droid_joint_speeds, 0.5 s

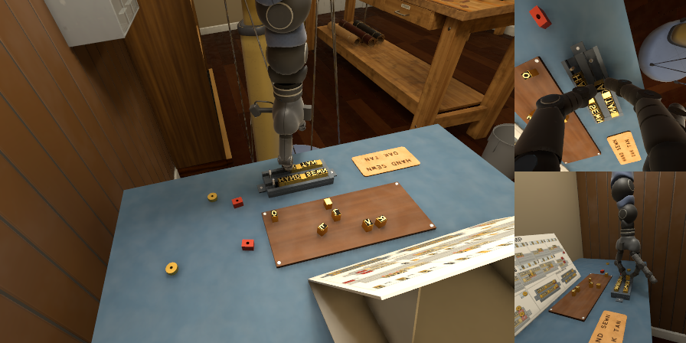R joints -1 108 -73 125 -16 -15 1, 181 -670 68, 0 1 -100, -15 99 1, 64, tips 0 -17 176, 15 15 178, -15 125 156. Torso joints 885. Base. Camera 353 -1179 528, -34 65 -68, 92 38 -10

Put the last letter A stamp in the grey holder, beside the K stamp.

[-0.01, -0.06, 0.00, -0.03, 0.00, -0.04, -0.02, 0.68, 0.000, 0.000, 0.000, 0.000, 0.000, 0.000, 0.000, 0.000, 0.000, 0.000, 0.000, 0.000, 0.000]
